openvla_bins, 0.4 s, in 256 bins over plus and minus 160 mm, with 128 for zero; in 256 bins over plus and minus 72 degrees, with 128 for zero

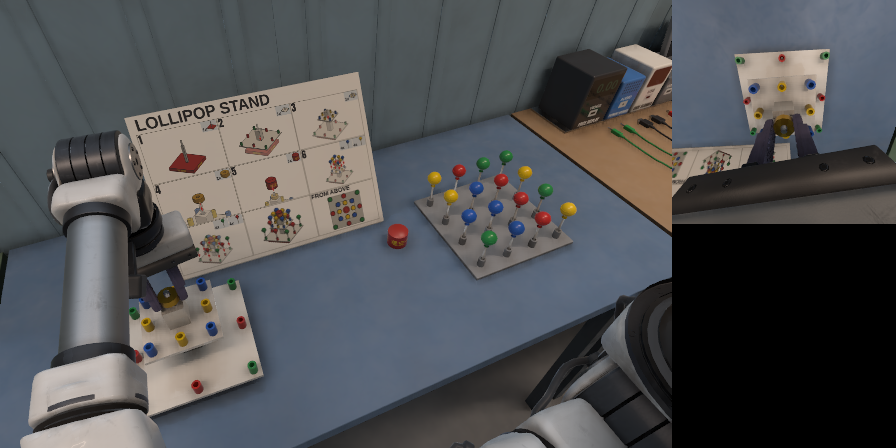R -232 99 579, 1 69 72, -86 38 -35, 25. Base. Camera 636, -2 -70 -72

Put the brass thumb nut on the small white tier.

128 129 129 128 128 129 84 128 128 128
